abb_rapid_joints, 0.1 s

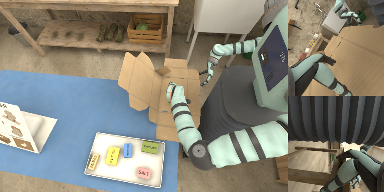R joints -32 22 -4 109 113 -70 -129, 219 -198 760, 67 33 -67, -23 94 24, 81, tips 12 -11 103, 18 89 104, 4 90 105. L joints 59 32 -79 94 76 -43 -9, 405 -36 827, 16 -3 -99, 2 100 -3, 81, tips 13 11 103, 17 -88 105, 3 -89 106. Torso joints 300. Base. Camera 440 425 1616, 13 -47 -87, -99 -14 -7
T_ROB_R: MoveAbsJ [-31.9,21.9,-3.6,108.6,112.9,-70.0,-129.3], vmax, fine, tool0;
T_ROB_R: g_MoveTo 80.6;
T_ROB_R: Set_thumb [12.4,-10.8,103.1];
T_ROB_R: Set_index [17.6,89.2,104.1];
T_ROB_R: Set_middle [3.6,90.2,105.1];
T_ROB_L: MoveAbsJ [59.3,31.6,-78.9,93.8,75.6,-43.3,-8.8], vmax, fine, tool0;
T_ROB_L: g_MoveTo 80.6;
T_ROB_L: Set_thumb [12.8,10.6,103.2];
T_ROB_L: Set_index [17.4,-87.8,104.7];
T_ROB_L: Set_middle [2.9,-89.5,105.6];
Set_torso [300.2];
Set_base [0.0,0.0,0.0];

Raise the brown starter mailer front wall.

T_ROB_R: MoveAbsJ [-31.7,21.9,-3.6,108.4,112.8,-70.0,-129.2], vmax, fine, tool0;
T_ROB_R: Set_index [17.4,89.7,104.0];
T_ROB_R: Set_middle [3.6,90.0,105.2];
T_ROB_L: MoveAbsJ [59.3,31.6,-78.9,93.8,75.6,-43.2,-8.8], vmax, fine, tool0;
T_ROB_L: Set_thumb [12.8,10.3,103.3];
T_ROB_L: Set_index [17.4,-89.5,104.5];
T_ROB_L: Set_middle [2.6,-89.5,105.6];
Set_base [0.1,-0.2,0.0];
